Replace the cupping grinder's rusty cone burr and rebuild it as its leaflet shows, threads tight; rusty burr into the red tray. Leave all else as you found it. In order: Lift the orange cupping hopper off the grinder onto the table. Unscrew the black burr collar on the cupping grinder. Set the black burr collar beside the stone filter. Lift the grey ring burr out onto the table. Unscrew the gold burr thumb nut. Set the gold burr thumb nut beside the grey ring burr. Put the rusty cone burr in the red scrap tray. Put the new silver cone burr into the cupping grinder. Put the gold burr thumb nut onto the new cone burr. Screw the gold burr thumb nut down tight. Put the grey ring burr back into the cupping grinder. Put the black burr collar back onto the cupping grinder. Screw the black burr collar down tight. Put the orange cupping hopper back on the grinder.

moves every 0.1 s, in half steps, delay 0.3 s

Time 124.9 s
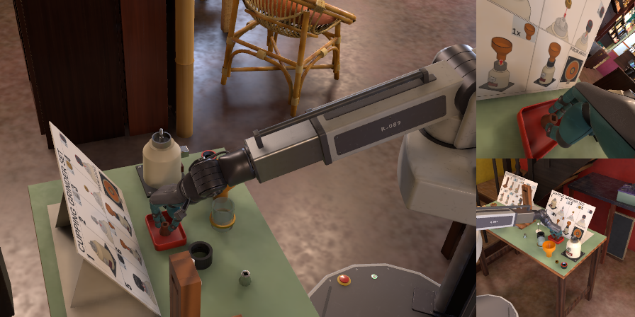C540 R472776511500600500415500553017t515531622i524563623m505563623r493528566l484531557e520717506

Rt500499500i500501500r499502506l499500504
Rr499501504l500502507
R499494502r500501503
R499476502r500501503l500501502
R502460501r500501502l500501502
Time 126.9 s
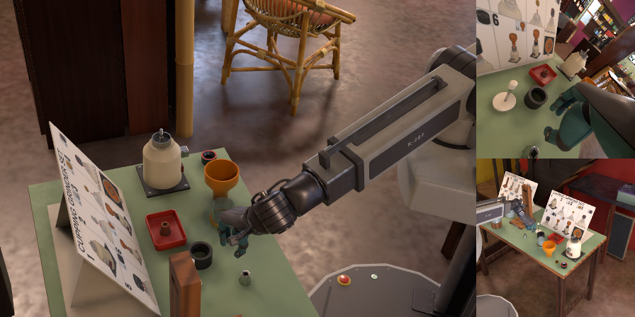C540 R515764484499600500446499584030t515525622i524570623m506570623r492531578l482532570e553707476

R510512494499504497500
R504508498
hold
R500502500
hold
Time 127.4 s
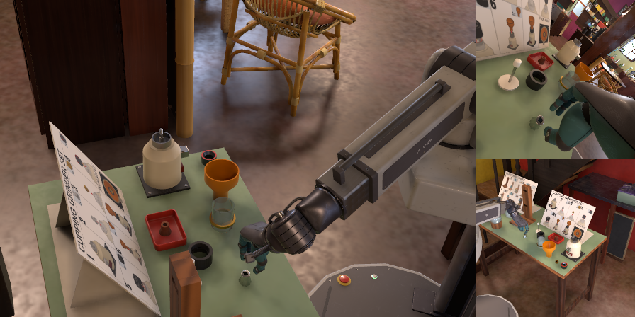C540 R524768477499600500454500589030t515525622i524570623m506570623r492531578l482532570e559710470

hold
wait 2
R488508500
R480516498t500502500i500497500m500499500
R482524499t500505500i500494500m500495500
R491528499i500493500
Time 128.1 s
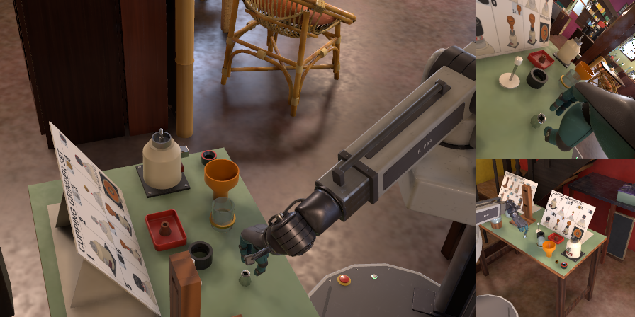C540 R525769477500600500454500589030t515525622i524570623m506570623r492531578l482532570e559710469

R496526502t500504500i500493499m500495500
R499520502t500504500i500494499m500495500
R499512502t500504500m500495500
Rt500499500i500502500m500495500
Rt501504499i499499500m500499499
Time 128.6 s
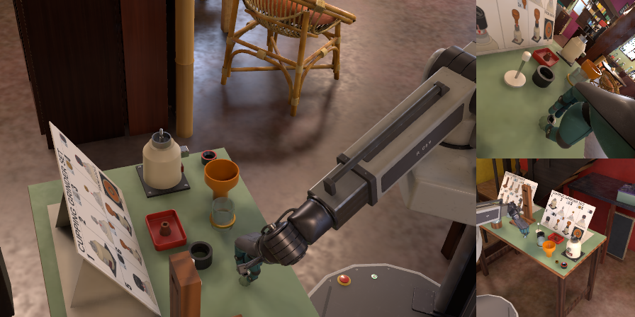C540 R522775476500600500454500589018t515530622i524562623m506564623r492531578l482532570e555716468

R499502502t502513496i498494499m500495498r500499497l501499498
Rt502518494i498492498m499494497r500499496l502499496
Rt501514496i499494499r500499496
Rt501515495i499493498m499493497r500499496l502499496
Rr500499496l501499496
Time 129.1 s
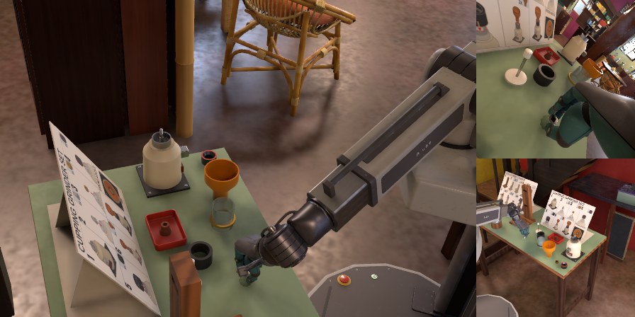C540 R522777476500600500454500589014t515532622i523560622m507561623r492531577l482532569e555717468

R498496503t502518493i499491498m500492497r500499496l501499496
R497476505t501514494i499493498m500494497r500499496l501499496
R494450510t501514495m500493497r500499496l501500497
R483430529r500499496
R469422549t501515495i499493498r500499496l500501498
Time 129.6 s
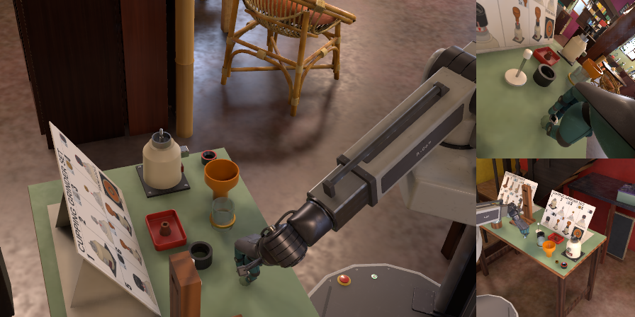C540 R522776476500600500454500589013t515533622i524561622m506561623r492529571l484530562e555717468

R457426565t501517493i498492497m500492496r500500496
R450436575t502519492i498490497m500490496l500501499
R446444582t502520492r500500497l500501499
R446448584501496503500
R445452586501482503500i498489497m500489495r499501497
